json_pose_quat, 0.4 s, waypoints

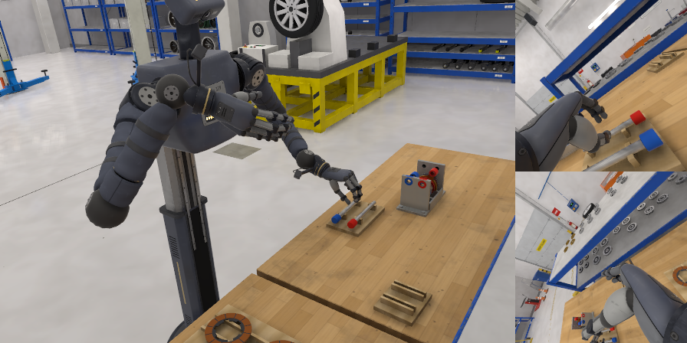R 480 -175 552, 20 96 -21, 89 -27 -37, 96, tips 15 -12 123, 21 106 124, 4 106 125, -13 107 122, -28 104 102. L 445 284 90, 54 0 -84, -84 1 -54, 22, tips 15 -28 124, 24 -66 126, 7 -65 126, -10 -40 66, -21 -39 60. Base. Camera 1055 -921 827, -59 69 -41, 78 62 -8
{"right": {"position": [0.480, -0.175, 0.552], "rotation": [0.484, -0.685, -0.365, -0.404], "gripper": 0.096, "thumb": [0.015, -0.012, 0.123], "index": [0.021, 0.106, 0.124], "middle": [0.004, 0.106, 0.125], "ring": [-0.013, 0.107, 0.122], "little": [-0.028, 0.104, 0.102]}, "left": {"position": [0.445, 0.284, 0.090], "rotation": [0.200, -0.676, 0.680, -0.199], "gripper": 0.022, "thumb": [0.015, -0.028, 0.124], "index": [0.024, -0.066, 0.126], "middle": [0.007, -0.065, 0.126], "ring": [-0.010, -0.040, 0.066], "little": [-0.021, -0.039, 0.060]}, "base": [0.000, 0.000, 0.000]}

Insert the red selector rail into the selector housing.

{"right": {"position": [0.480, -0.174, 0.552]}, "left": {"position": [0.476, 0.284, 0.041], "rotation": [0.199, -0.676, 0.681, -0.199], "index": [0.024, -0.065, 0.125], "middle": [0.006, -0.065, 0.126]}}
